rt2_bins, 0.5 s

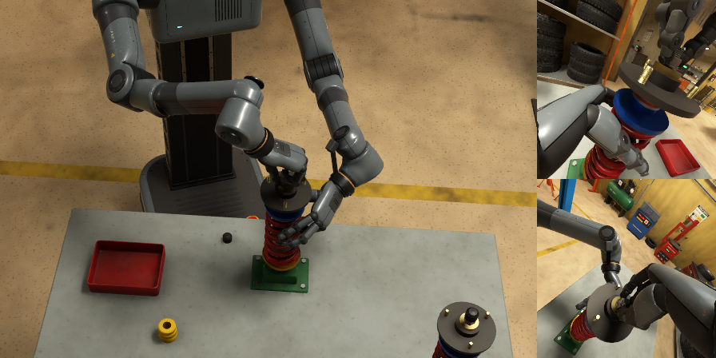R 663 38 368, 0 0 -100, 22 97 0, 5, tips 16 33 123, 25 67 125, 6 43 118, -13 42 57. L 663 42 231, -23 -85 -47, -96 27 -1, 96, tips 17 13 122, 29 -106 123, 6 -107 125, -13 -41 67. Base. Camera 1735 -347 1725, -61 20 -77, 27 96 3

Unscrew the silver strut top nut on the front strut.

0 128 128 128 128 128 128 138 128 117 129 129 136 128 128 159 132 128 127 135 128 128 128 128 128 128 0 128 128 128 128 128 128 128 128 128 128 129 128 128 128 128
